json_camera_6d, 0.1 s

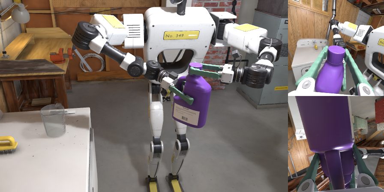R 233 -1 1167, 78 50 -36, 58 -38 72, 98. L 220 -120 1116, -93 -18 31, 36 -43 83, 53. Camera 837, 2 -89 -46
{"right": {"position": [0.233, -0.001, 1.167], "rotation": [-0.224, 0.776, 0.590, 0.579, -0.381, 0.721], "gripper": 0.098}, "left": {"position": [0.220, -0.120, 1.116], "rotation": [0.016, -0.886, -0.464, 0.361, -0.427, 0.829], "gripper": 0.053}}

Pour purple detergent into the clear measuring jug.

{"right": {"position": [0.234, -0.006, 1.168], "rotation": [-0.232, 0.775, 0.587, 0.580, -0.374, 0.723], "gripper": 0.088}, "left": {"position": [0.220, -0.122, 1.116], "rotation": [0.018, -0.887, -0.461, 0.202, -0.448, 0.871], "gripper": 0.043}}
